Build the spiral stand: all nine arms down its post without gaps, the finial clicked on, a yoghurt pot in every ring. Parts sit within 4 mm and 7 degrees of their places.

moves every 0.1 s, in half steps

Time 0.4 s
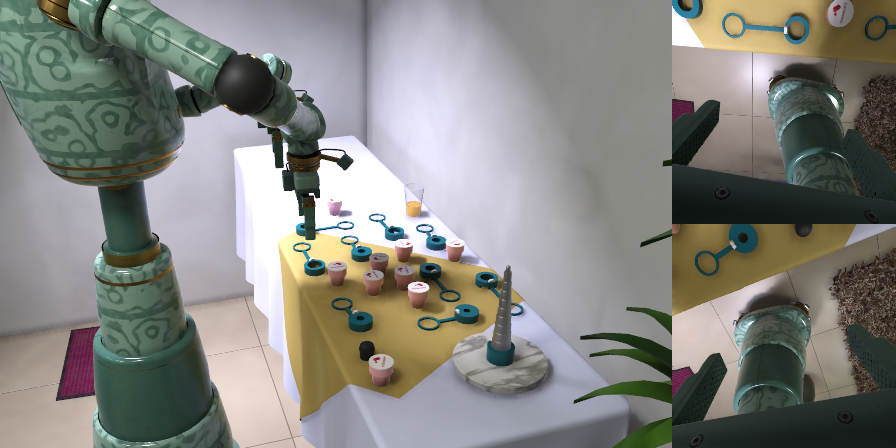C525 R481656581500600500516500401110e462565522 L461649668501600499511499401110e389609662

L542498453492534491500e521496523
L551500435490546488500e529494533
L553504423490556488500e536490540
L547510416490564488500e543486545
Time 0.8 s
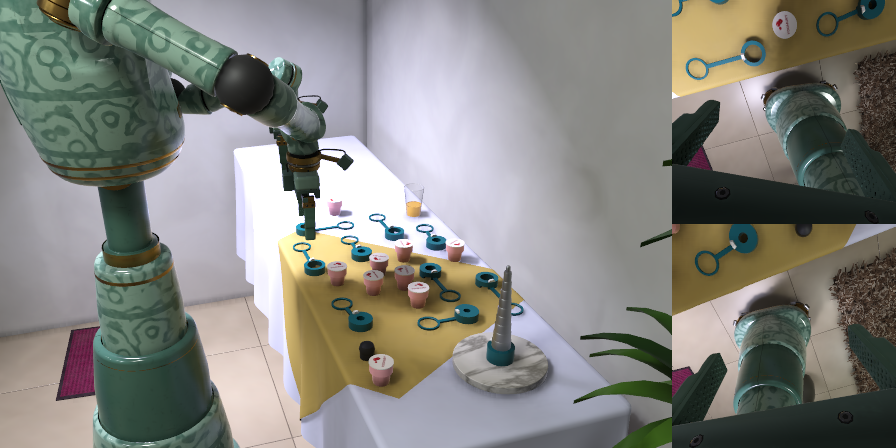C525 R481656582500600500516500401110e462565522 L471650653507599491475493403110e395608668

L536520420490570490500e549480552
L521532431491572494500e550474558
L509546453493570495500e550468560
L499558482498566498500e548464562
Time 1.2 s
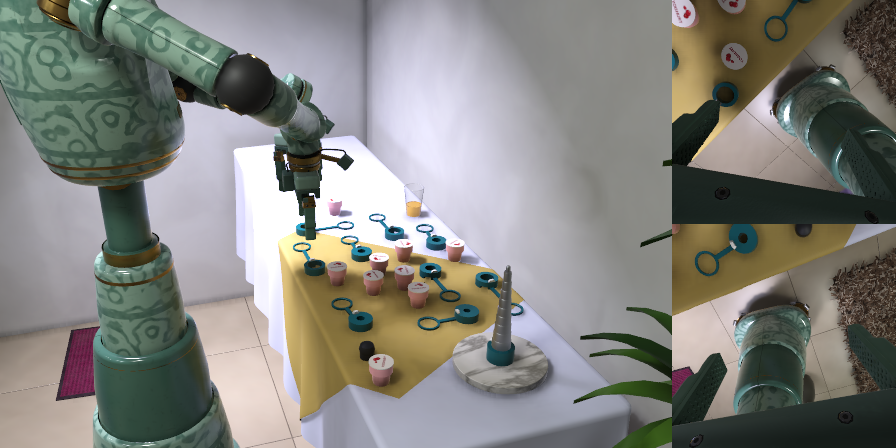C525 R481656581500600500516500401110e462565522 L475658641504599483431491429110e406603679

R498498500 L493566516502560500500e547460564
L489568551504552501500e541456566
L491566583506542501500e534454563
L494558607508534500500e527454558
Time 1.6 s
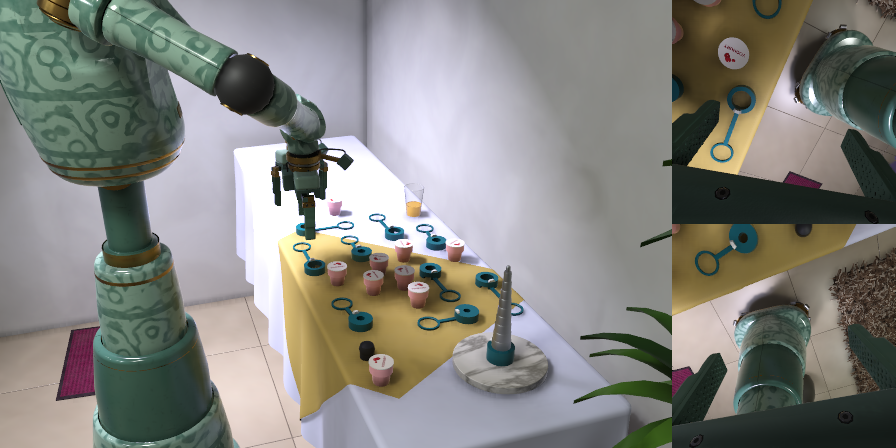C525 R481655581500600500516500401110e462565522 L474673653498599488410493457110e415594692

L498548620510526498500e522456553
L501536624512520498500e517458548
L504524615511514496500e513464538
L505514601511510496500e508470531
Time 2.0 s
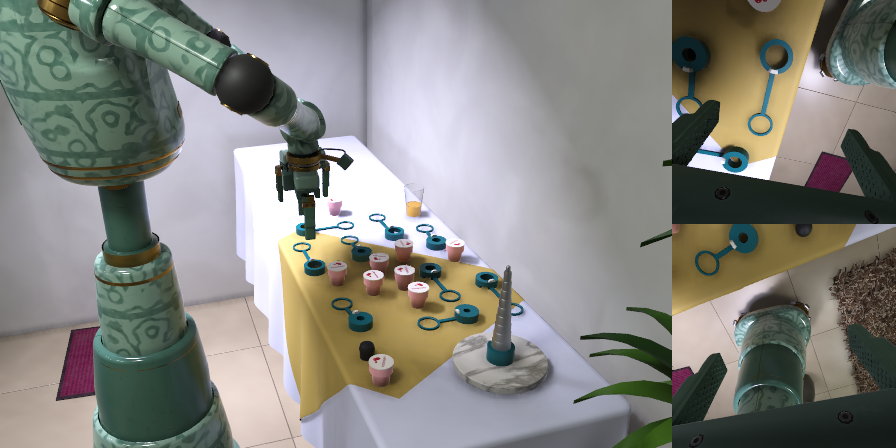C525 R481655582500600500516500401110e462565522 L474680678499600496405498470110e419585702

L504506575509506496500e506480521
L501502547e503488514
L500500522
L501500504502500500500
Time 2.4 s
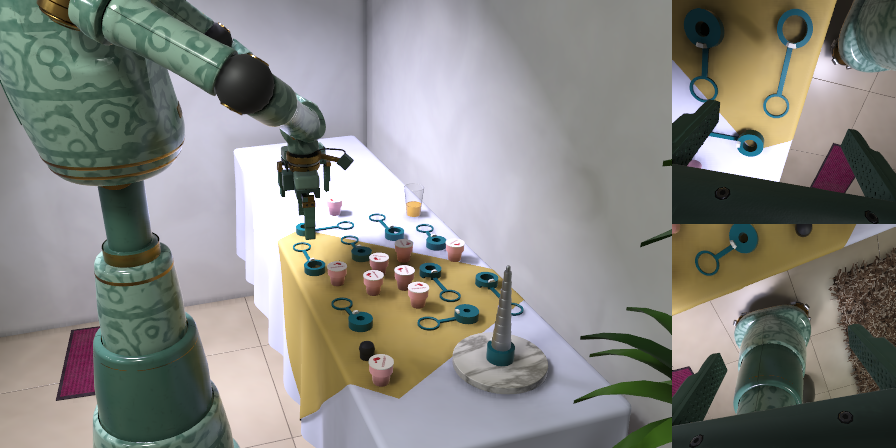C525 R481655582500600500516500401110e462565522 L475681687500600499404500471110e420582705

hold
hold
hold
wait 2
L498498498
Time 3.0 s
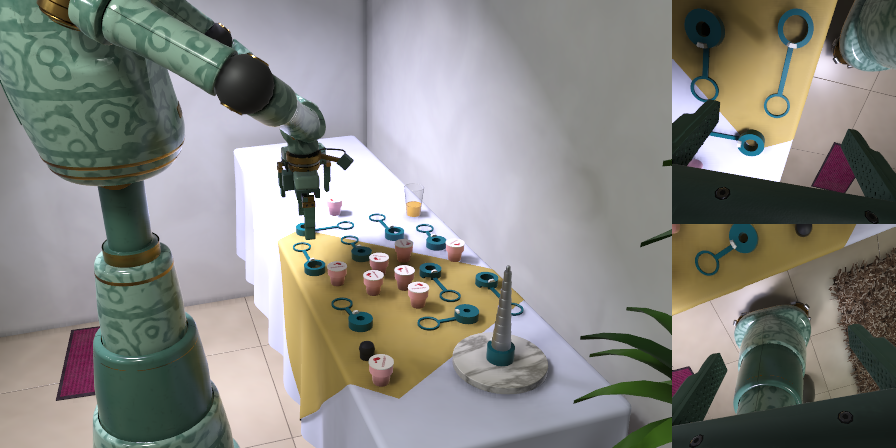C525 R481655582500600500516500401110e462565522 L475681687500600500404500472110e420582705

hold
Re502504498 Le500502508
L500498500
Re503506495 Le498508511
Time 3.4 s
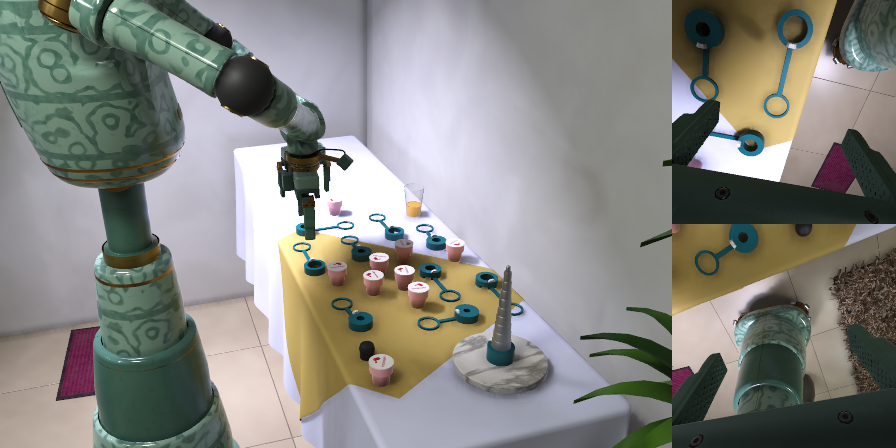C525 R481655582500600500516500401110e462566521 L475680687500600500404500472110e420582706

Re503506495 Le496508513
Re503508495 Le496510513
Re503506495 Le498508513
R500498500e505508493 Le499510515
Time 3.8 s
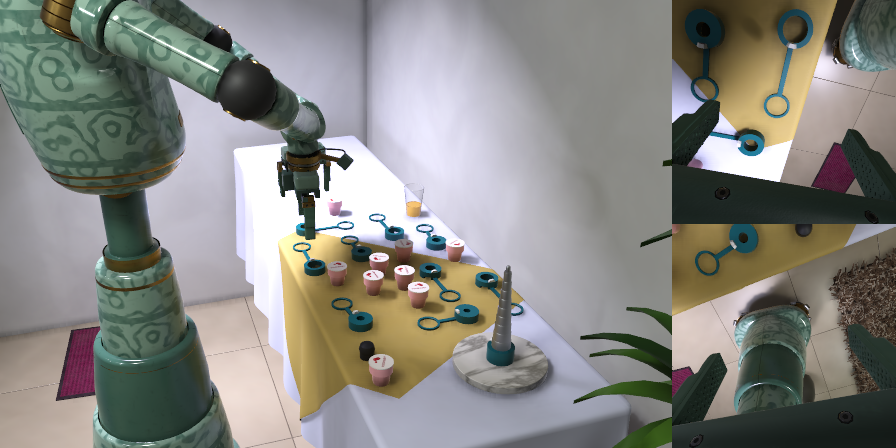C525 R481655582500600500516500401110e463567520 L475681687500600500404500472110e419584708

Re505510493 Le497512517
Re505512493 Le497514517
Re505512493 Le497514517
Re505512493 Le497514517
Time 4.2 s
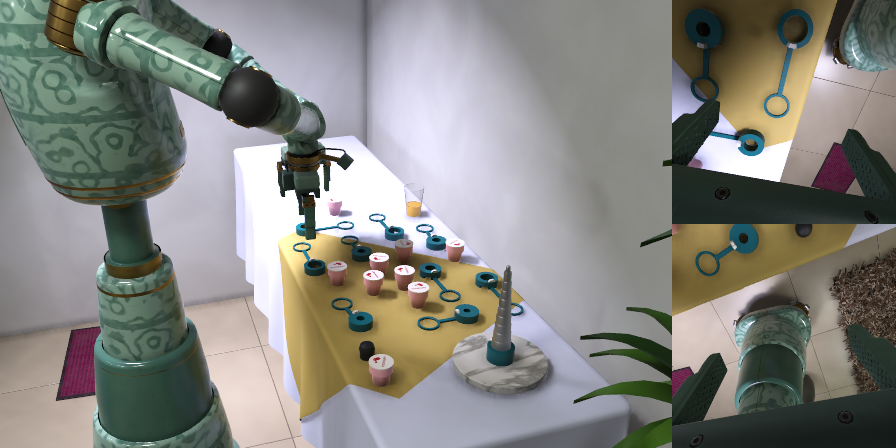C525 R481655582500600500516500401110e464569519 L475681687500600500404500471110e419587712

Re504512491 L500498500e497516517
R500498498e504514491 Le497516517
Re504516491 Le497518517
R500498500e505516493 Le497518519
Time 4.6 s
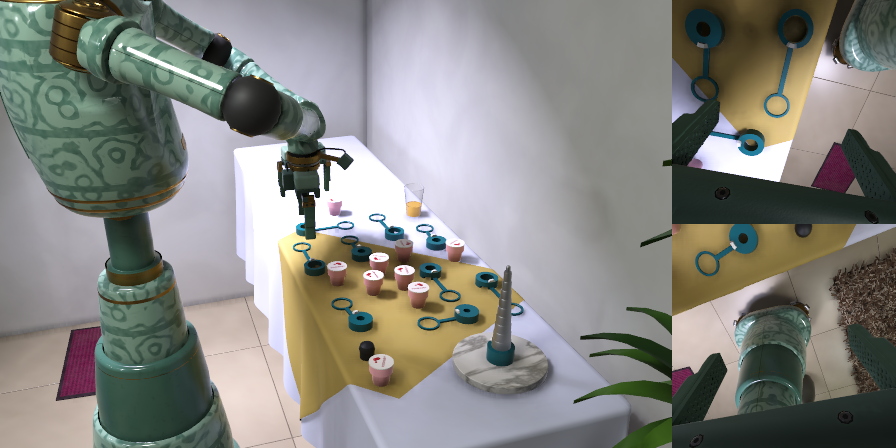C525 R481655581500600500516500401110e465572517 L475680687500600500404500472110e418591716

Re507518493 Le497520519
Re507518493 Le497522519
Re505518493 Le497522517
Re505518493 Le499522516
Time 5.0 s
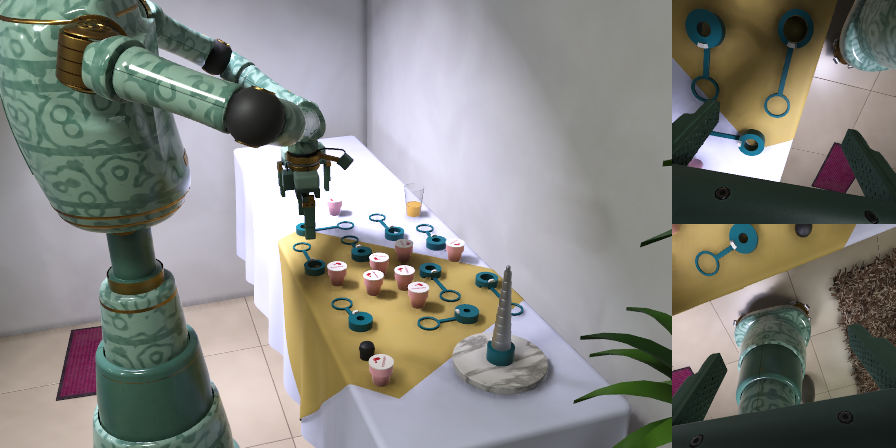C525 R481655582500600500515500401110e466576515 L475680687500600500404500472110e417595720

R500498500e505518493 Le499522516
Re505518493 Le499522516
Re505518493 Le499522515
Re505518495 Le501520514
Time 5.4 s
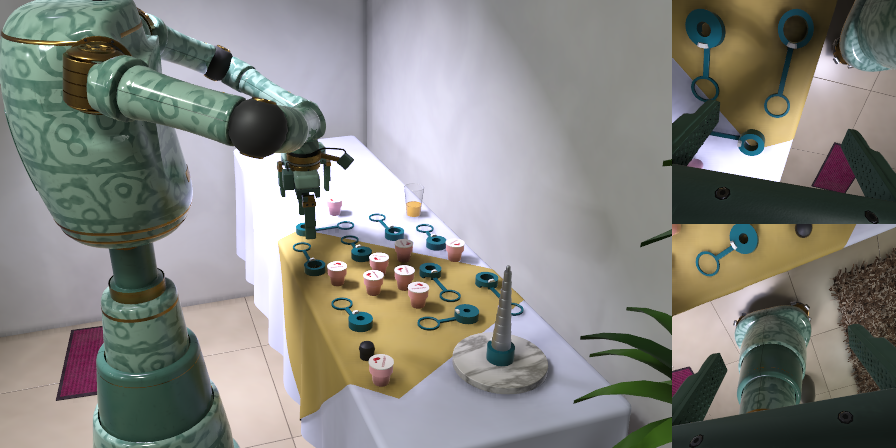C525 R481655582500600500515500401110e467580514 L475680687500600500404500471110e417600723

Re505518495 Le501522514
Re505520495 Le501524514
Re505520495 L500498500e501524514
Re505520495 Le500524512
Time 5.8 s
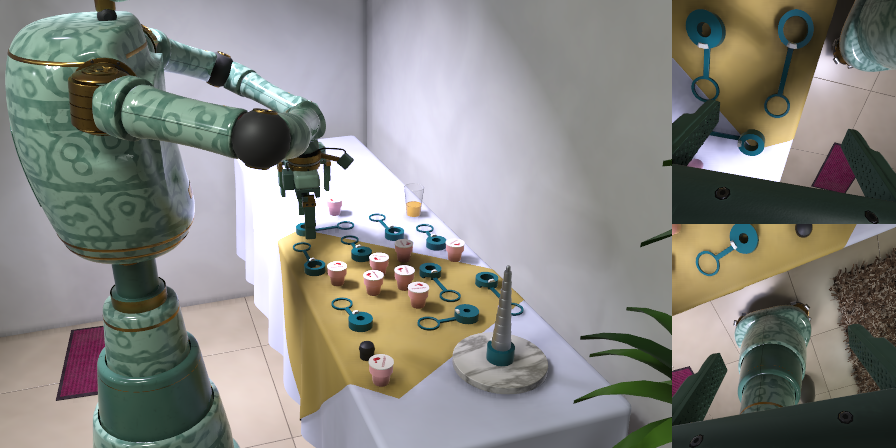C525 R481655582500600500516500401110e468584512 L475680687500600500404500471110e417605726

R500500498e505520495 Le500522512
Re505520495 Le502522512
Re506520497 Le502522512
Re506520497 Le502522512
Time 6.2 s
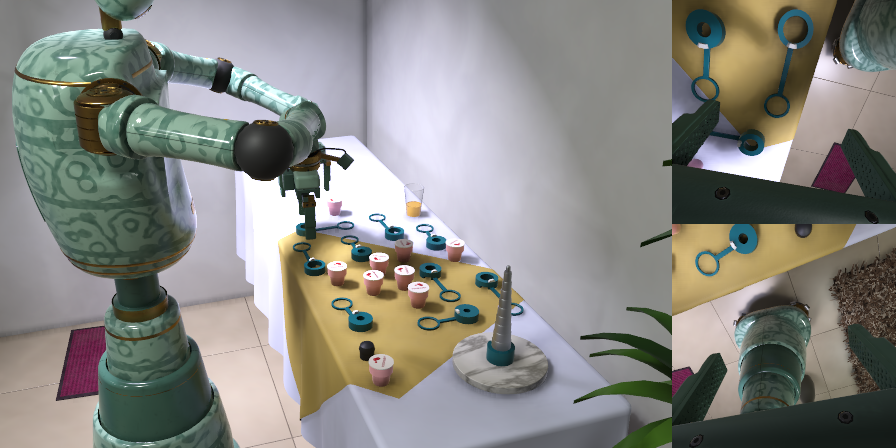C525 R481655581500600500515500401110e469589511 L475680687500600500404500472110e418610729

Re506520497 Le502524512
Re506522497 Le502526512
Re506522497 Le504524509
Re506520499 Le504522509
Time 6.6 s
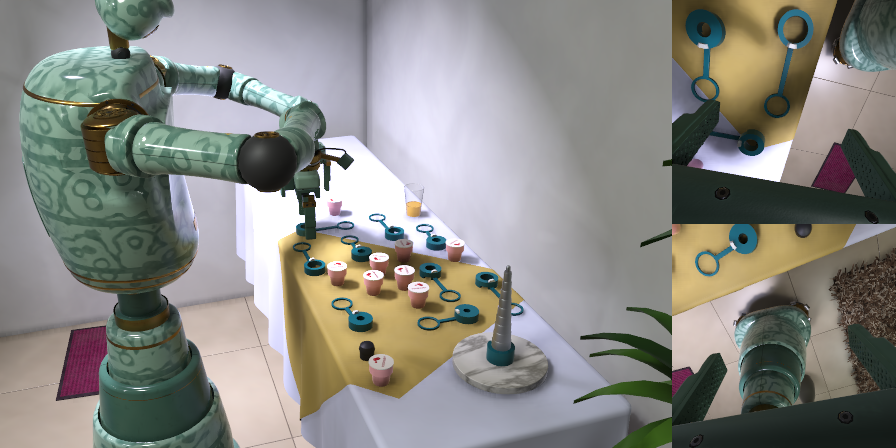C525 R481655582500600500516500401110e470593510 L475680687500600500404500472110e418615731

Re506520499 Le504522509
Re506522499 Le504524509
Re506520499 Le506522509
Re506522501 Le506524509
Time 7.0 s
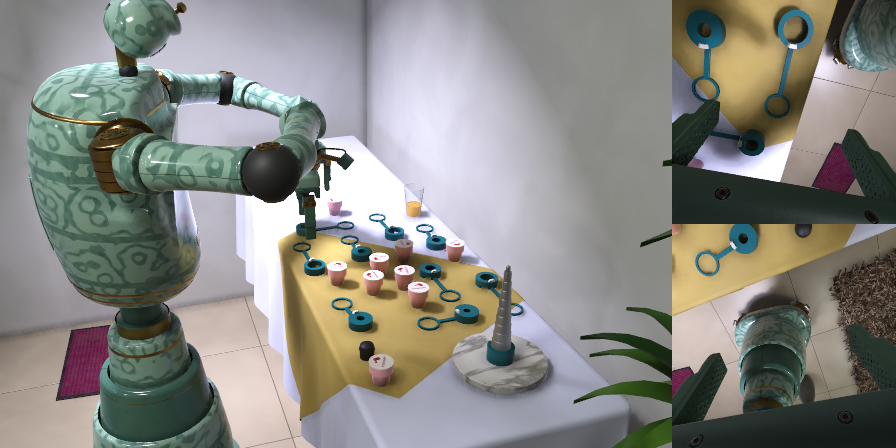C525 R481655582500600500516500401110e471597510 L475680687500600500404500471110e419619733

Re508522500 Le506524509
Re508522500 Le506524509
Re508522500 Le508524509
R500500498e508524500 Le507526507
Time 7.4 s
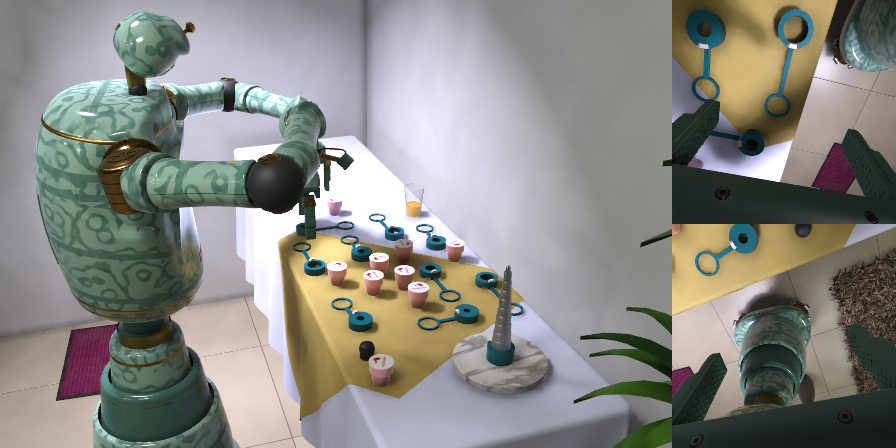C525 R481655582500600500516500401110e473602510 L475680687500600500404500471110e420625735

Re506522501 L500500498e505522507
Re507518503 Le505518505
Re507514503 Le505516505
Re507516503 L500502500e505518505
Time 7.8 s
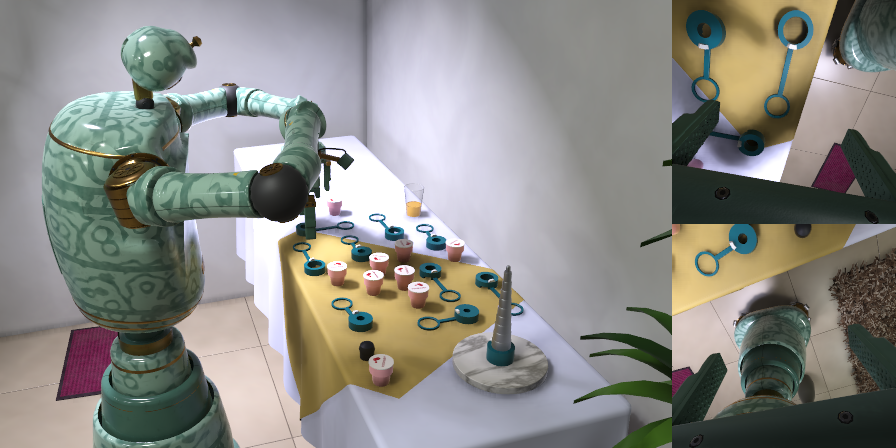C525 R481655581500600500515500401110e474606510 L475680687500600500404500471110e422629736

R500502500e507516503 Le505518505
Re507514503 Le505514505
Re505512503 Le505512505
Re505510503 Le503510506
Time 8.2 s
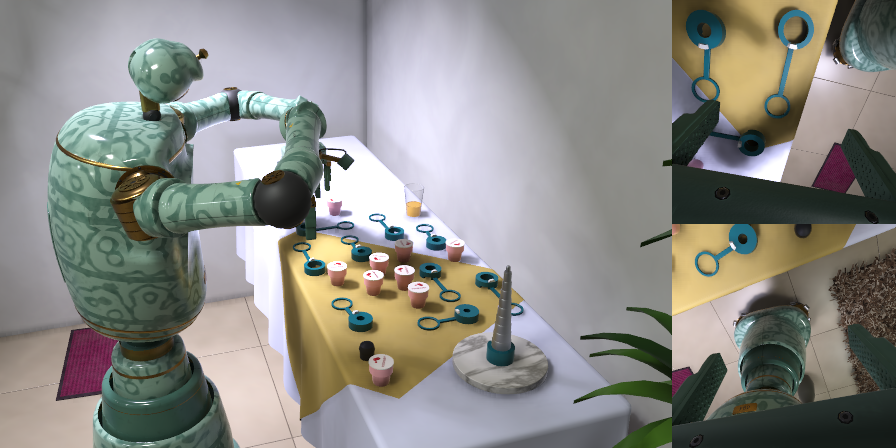C525 R481655581500600500516500401110e475609510 L475680687500600500404500471110e423632737

Re505510503 Le503510504
Re505508503 Le503510504
hold
R498502500e502506502 Le502508502
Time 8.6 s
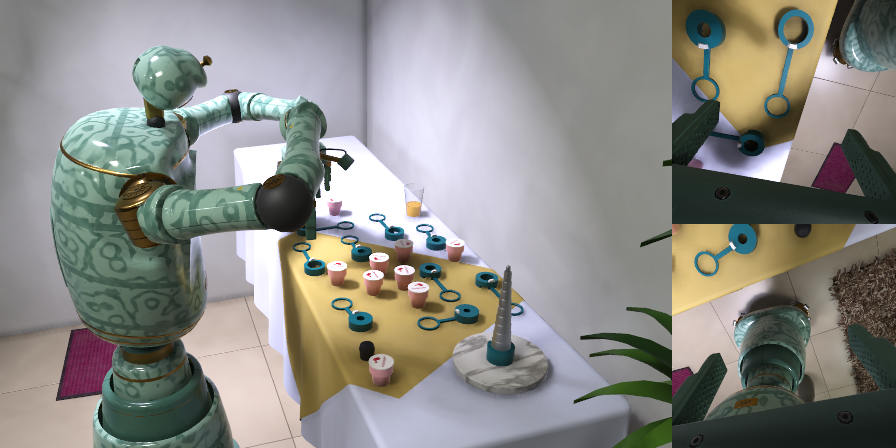C525 R481655582500600500516500401110e476611510 L475680687500600500404500471110e424634737

Re502506502 Le502508502
L498504498
L500502500
hold
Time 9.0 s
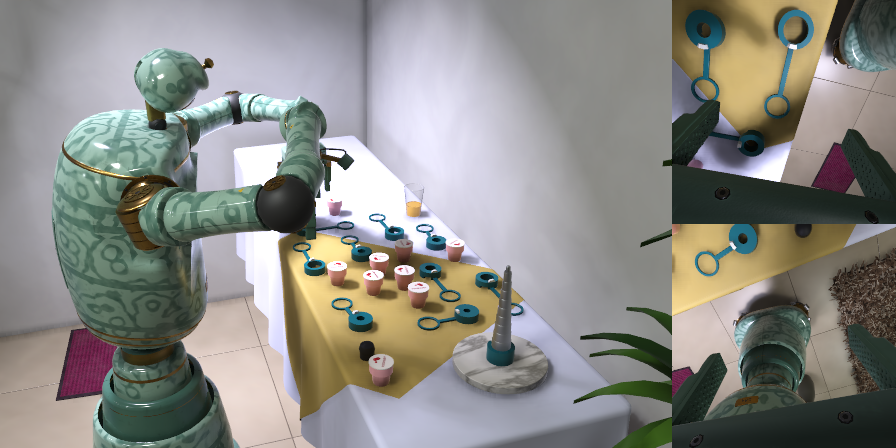C525 R481655582500600500516500401110e476612510 L475681687500600500404500471110e424635737

hold
hold
R514502489 L500512500498502500460
R532500476 L500528500498502500460
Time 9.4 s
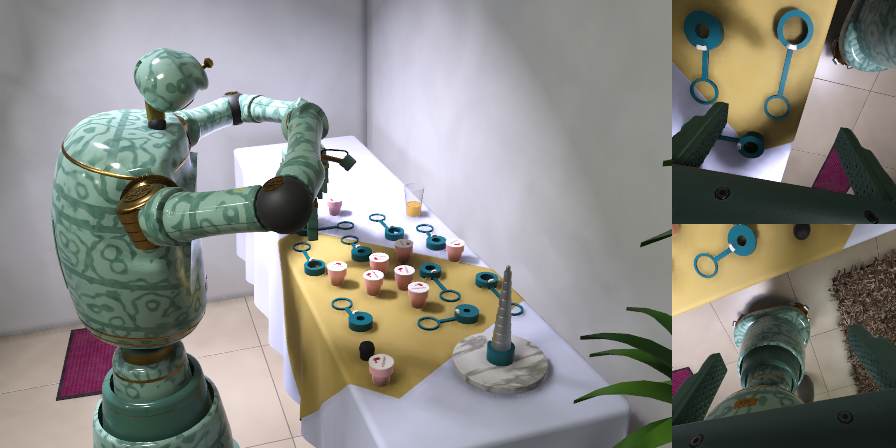C525 R483656580500600500516500401110e476612510 L475683687500600500404500472081e424635738

R559500458 L498552498500500500460
R579500444 L498572498500500498481
R592498436 L500596498
R588498438498500498500 L500608500500500500500
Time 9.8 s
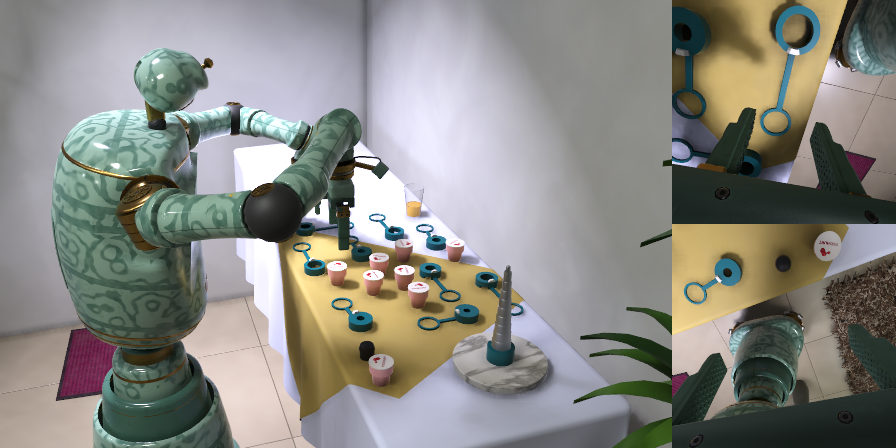C525 R500655568500600501516501401110e472612503 L475700687500600499404500472051e423643737

R568500452 L498604500
R543500469 L498586500
R519498484 L498560500
L498538500
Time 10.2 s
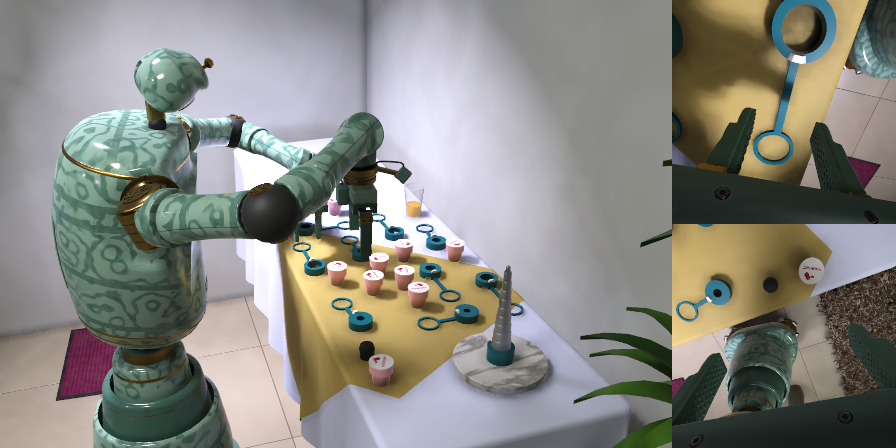C525 R508655562500600500516500401110e470612502 L475716687500600500404500472051e422652736

L500518498
L500504500
hold
hold
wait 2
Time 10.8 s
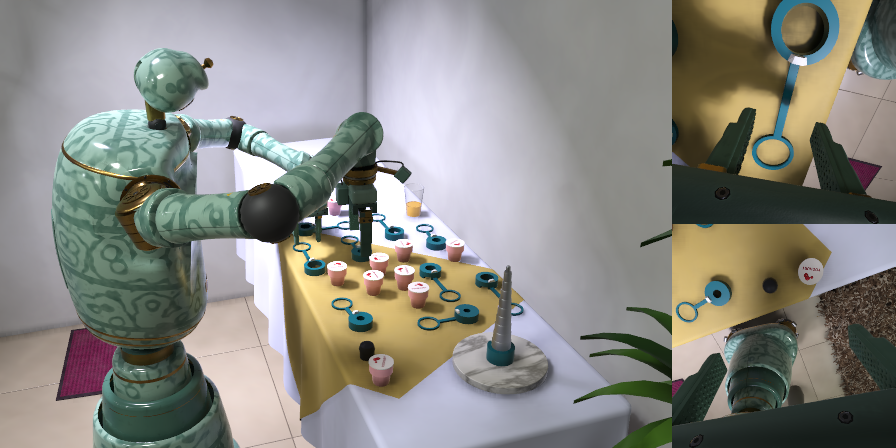C525 R508655562500600499516499401110e470611502 L475718687500600500404500472051e422653735

L498516502500500500480
L499534504
L501544504500498500500
L501546504
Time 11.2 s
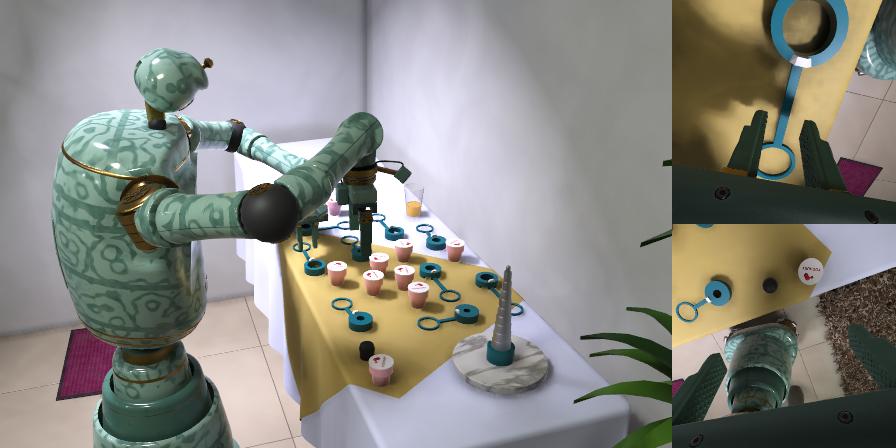C525 R508655562500600499516499401110e470611502 L475724687500600499404500472031e422655735

L500538502
L498524500
L500512498
L500508500
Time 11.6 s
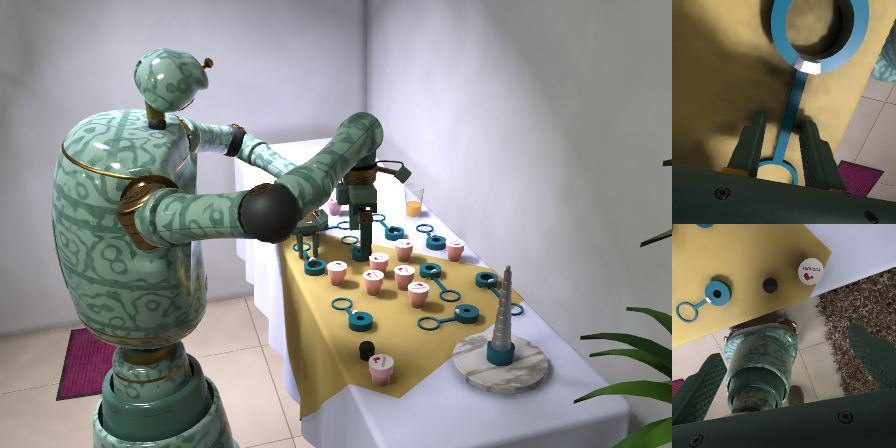C525 R508655562500600499516499401110e470611502 L475730687500600499404500471031e421658734

L500504500502500500500
hold
hold
L498506500
L498508500
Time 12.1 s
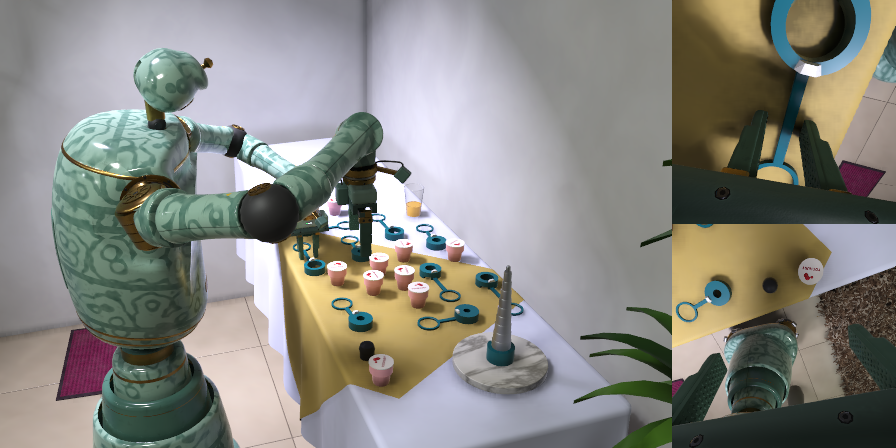C525 R508655562500600499516499401110e470611502 L475730687500600500404500471030e422658734

L498510500
L498510500500500500500
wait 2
L498506500
L498502500500500500470
hold
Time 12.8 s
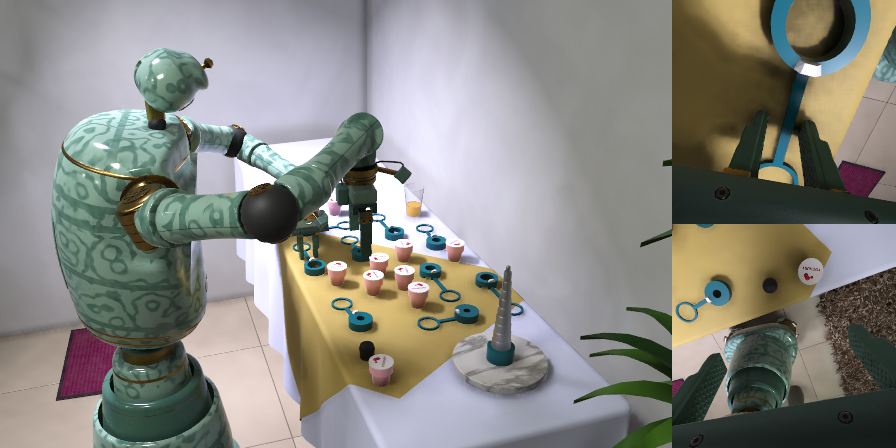C525 R508656562500600499516499401110e470612502 L475730687500600500404500471014e422658734

R500498500
hold
hold
hold
L502488502500498500500
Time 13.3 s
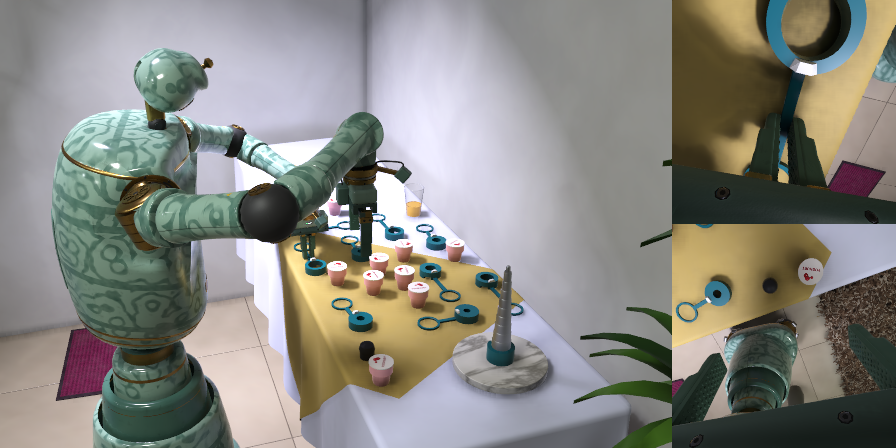C525 R508655562500600499516499401110e471611502 L475730687500600500404500471009e421658734

L508470500500494500500
L527442501500484500500
L543422500500472500500
L565410502500458500500
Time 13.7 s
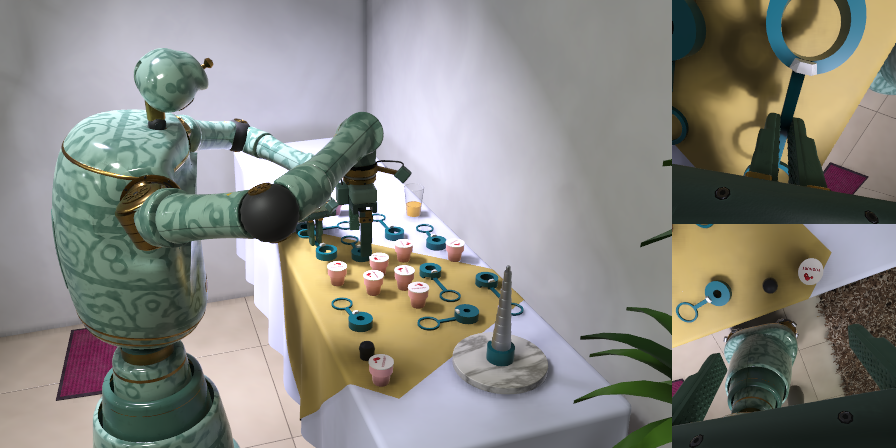C525 R508655562500600499516499401110e471611502 L482717688500600500410500457009e425654734

L582408503500446500500
L590406503500440500500
L594404502500440500500
L594404502500440500500
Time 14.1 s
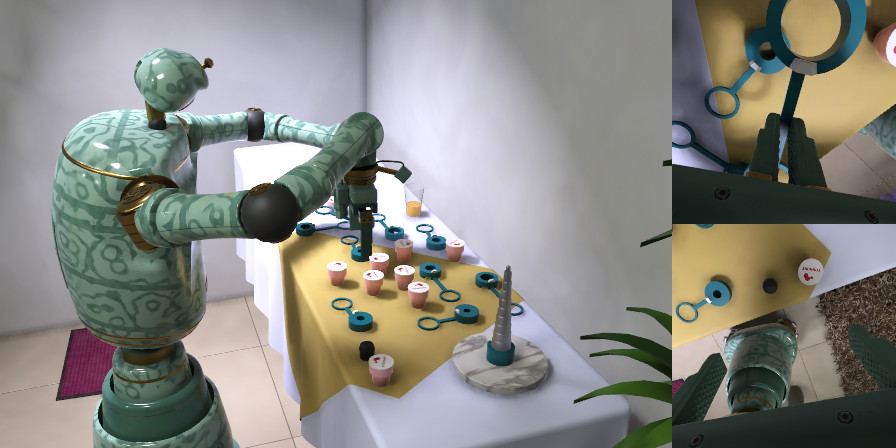C525 R508655562500600499516499401110e471611502 L502697688499600500437500423009e438645728

L594404504500438498500
L594406504500438498500
L592408503500440498500
L584414502502446498500
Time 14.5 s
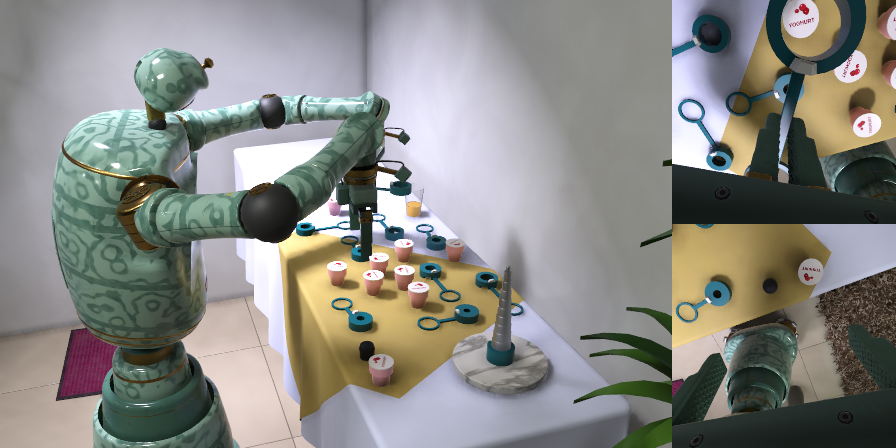C525 R508655562500600499516499401110e471611502 L522677689499600499477499403009e452632715

L574426502502452498500
L553446502502464498500
L533466502502478498500
L515486503502490498500
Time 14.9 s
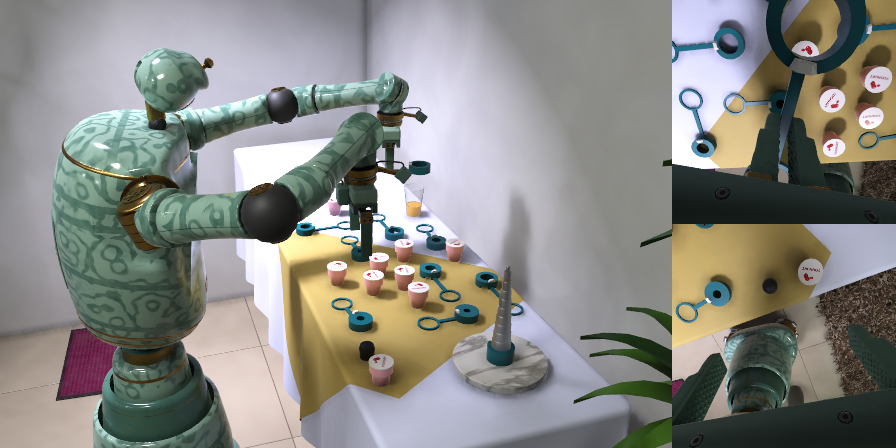C525 R508655562500600499516499401110e471611502 L532667689500600500500500400009e461624701

L504496501
L500500500500500500500
hold
hold
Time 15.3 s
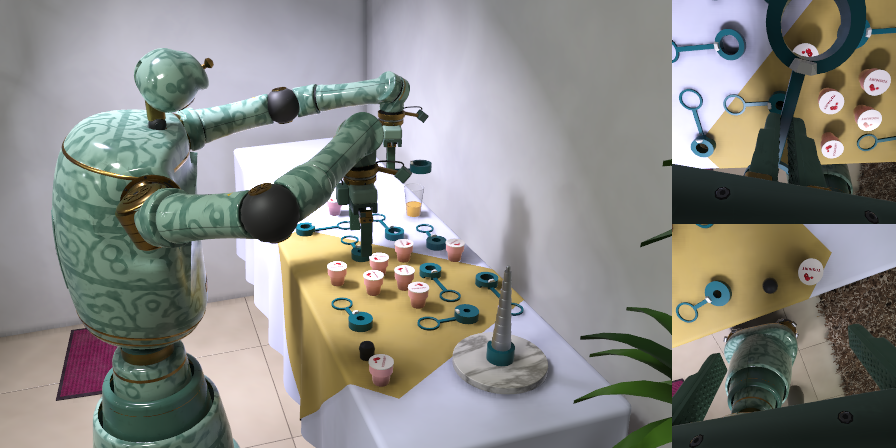C525 R508655562500600499516499401110e471611502 L532667689500600500501500400009e461623700

hold
B502497495
B505491485
B509484475
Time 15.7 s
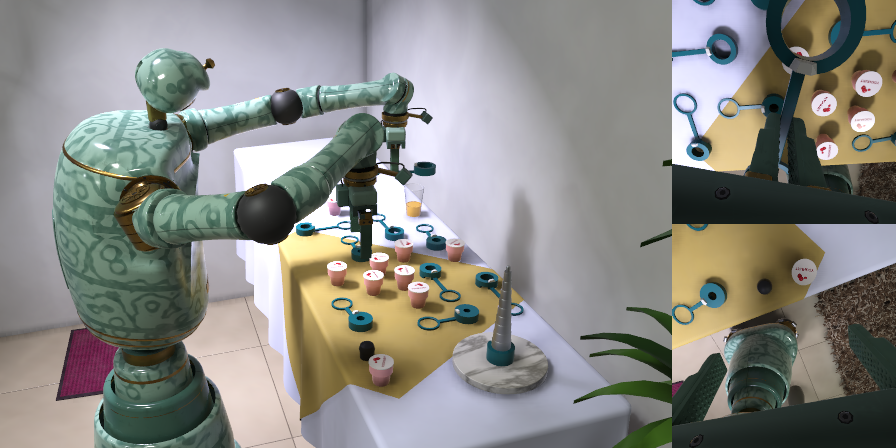C525 R508655557500600499513499401110e470611499 L536667684500600499498499400009e464623697

L501498494 B513477466
B515472458
B517469452
B518466447
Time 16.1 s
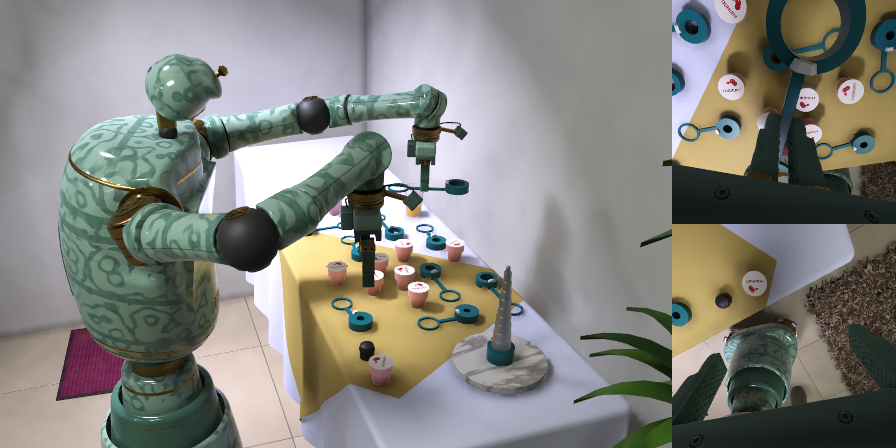C525 R510655530500600499500499400110e464611479 L553667651500600500485500401009e482624676

B519465445
B519465446
B518467448
B516469453
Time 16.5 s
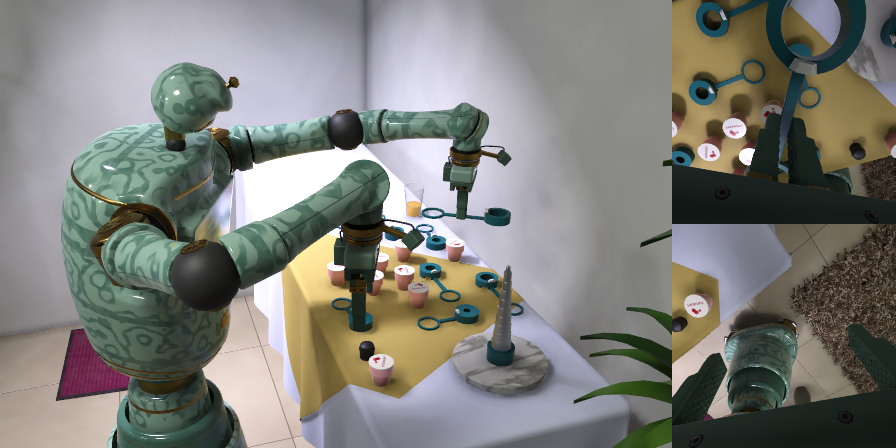C525 R506656496500600499484499401110e453611453 L568667610500600500469500405009e502623645

B514474459
B512479467
B508485477
B504492488
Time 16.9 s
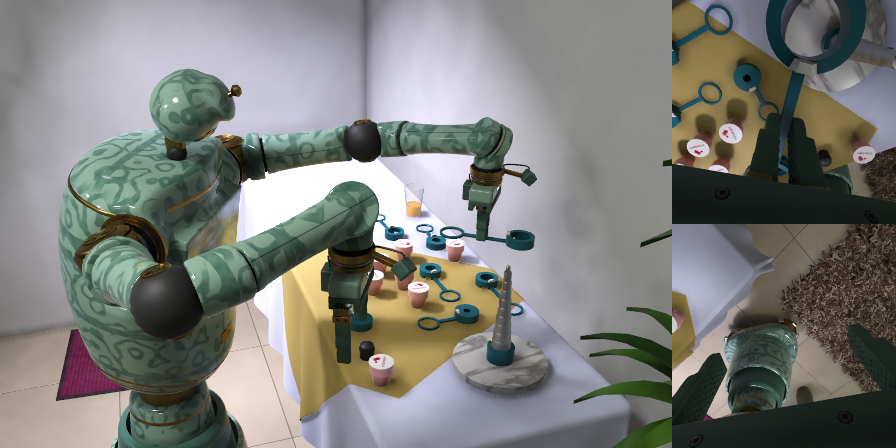C525 R502656478500600500476500403110e444611438 L574667586500600500461500408009e512623624

hold
hold
hold
hold
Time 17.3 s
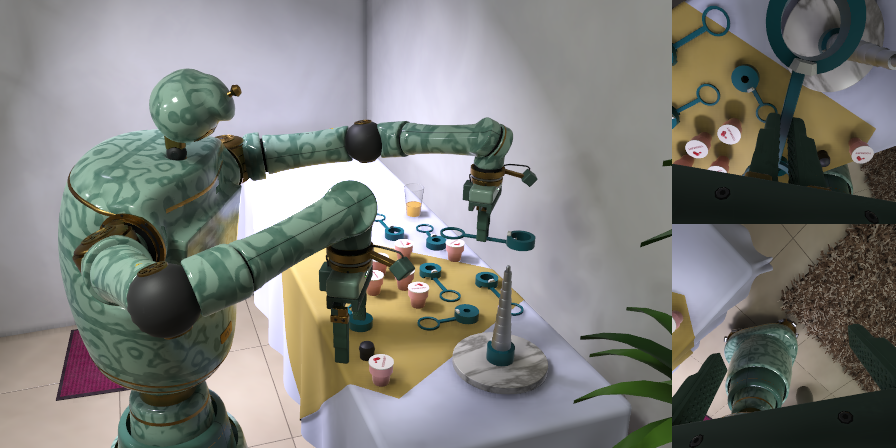C525 R502655478500600499476499403110e443611437 L574667586500600500461500408009e513623623

hold
hold
hold
hold
hold
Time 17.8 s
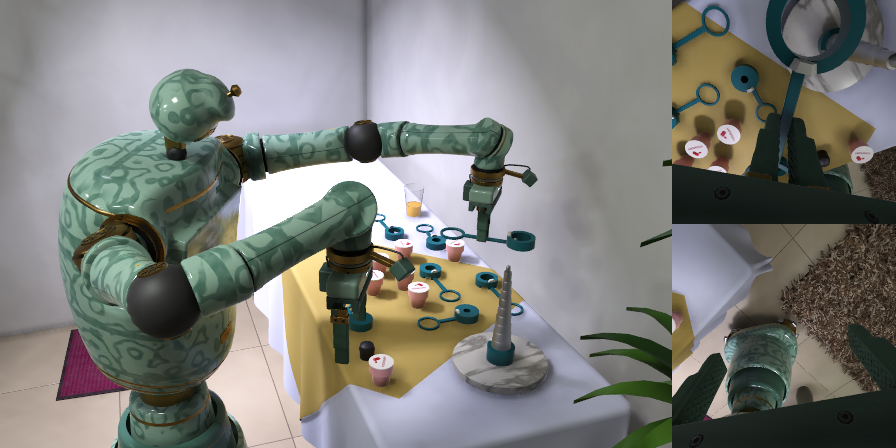C525 R502655478500600499476499403110e443611437 L574667586500600500461500408009e513623623

L488498482
L476496462
L461496436500502500500
L454500421500504500500
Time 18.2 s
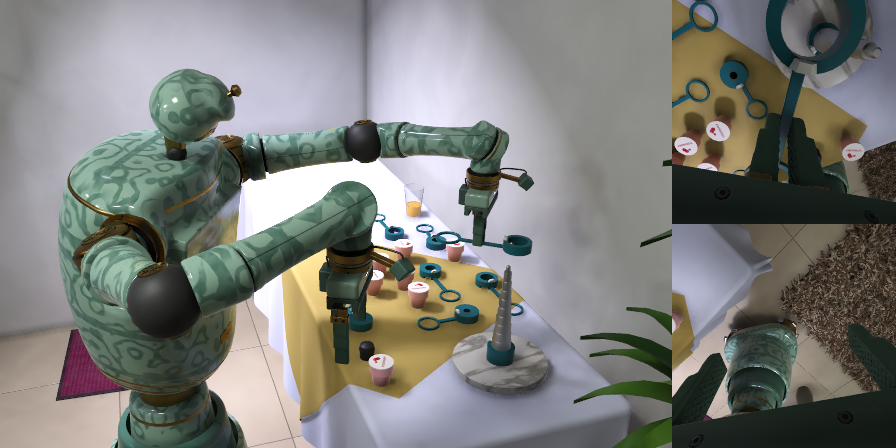C525 R502655478500600499476499403110e443611437 L569667578500600500461500408009e513623622

L461512434
L476526460
L489554484
L495580497
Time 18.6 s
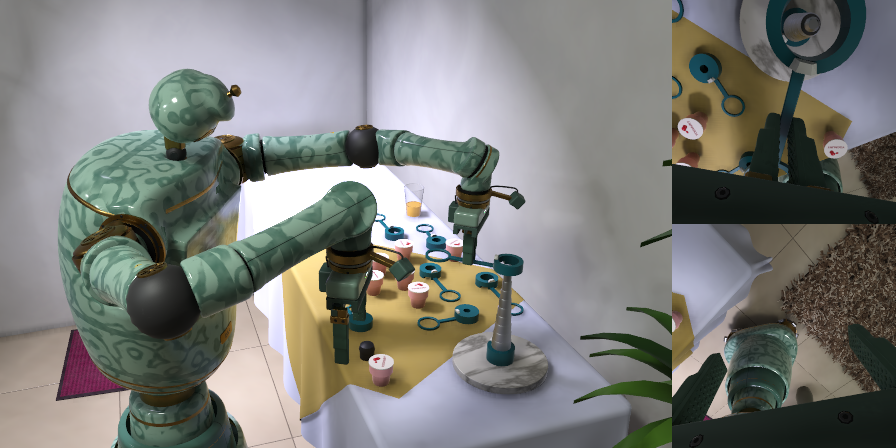C525 R502655478500600499476499403110e443611437 L563673568500600500460500409009e513626619

L498596502
L500604500
L500604500
L498594500
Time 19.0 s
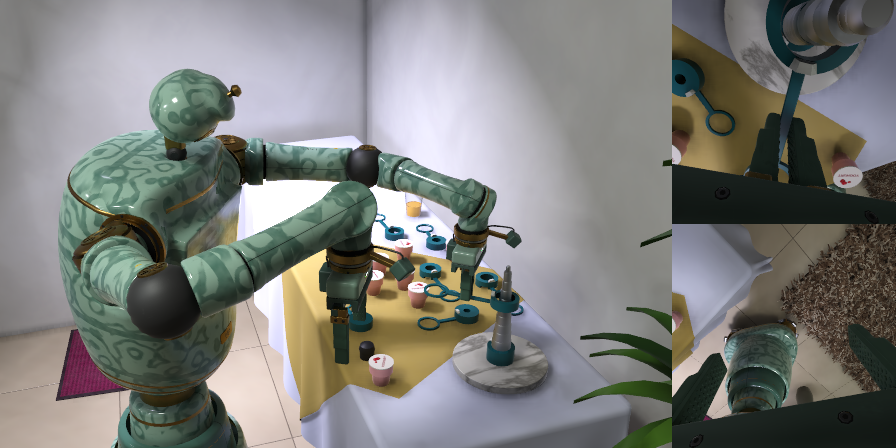C525 R502655478500600499476499403110e443611437 L563695568500600500460500409009e513638620

L498572500
L498548500
L500522500
hold
